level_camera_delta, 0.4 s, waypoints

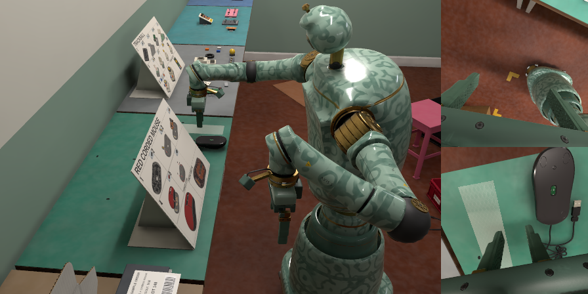R -85 829 1500, 1 100 6, -4 6 -100, 35. L 133 706 788, 0 100 0, -4 0 100, 110. Base. Camera 903, 0 53 85, 100 1 0

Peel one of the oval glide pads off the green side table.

R450500590508492501465 L499500500500500500500 B500501500
